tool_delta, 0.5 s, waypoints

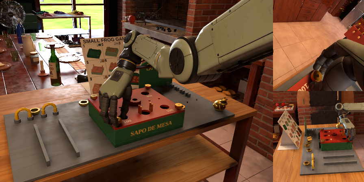R -49 407 716, 0 100 0, -57 0 -82, 30, tips 20 31 149, 31 81 150, 8 80 150, -13 48 79. Base. Camera 522, 1 39 92, 100 -3 0

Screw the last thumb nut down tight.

R500500501500500504476t500507500i500492500m500494500r500500500 B500500500
